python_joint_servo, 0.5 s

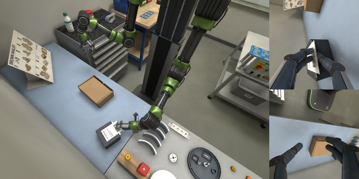R joints 43 0 126 0 -103 -145, 374 -425 1061, 12 40 -91, -31 89 35, 59, tips 0 -39 145, 12 37 146, -12 37 147. L joints 5 16 68 28 -72 -69, 658 111 926, 51 -79 -35, -19 29 -94, 0, tips 0 7 145, 12 -9 147, -12 -9 147. Torso joints 750. Base. Camera 828 300 1711, -49 -29 -82, -59 80 7
right.servo_j([0.758, -0.003, 2.207, 0.008, -1.800, -2.533])
right.gripper.move(0.059)
right.move_thumb(0.000, -0.039, 0.145)
right.move_index(0.012, 0.037, 0.146)
right.move_middle(-0.012, 0.037, 0.147)
left.servo_j([0.096, 0.285, 1.185, 0.483, -1.250, -1.199])
left.gripper.move(0.000)
left.move_thumb(0.000, 0.007, 0.145)
left.move_index(0.012, -0.009, 0.147)
left.move_middle(-0.012, -0.009, 0.147)
torso.move(0.750)
base.move(0.000, 0.000, 0.000)

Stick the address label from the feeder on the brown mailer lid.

right.move_middle(-0.012, 0.038, 0.147)
left.servo_j([0.060, 0.401, 1.147, 0.355, -1.539, -1.021])
left.move_thumb(0.000, -0.002, 0.141)
left.move_index(0.012, 0.000, 0.143)
left.move_middle(-0.012, 0.001, 0.143)
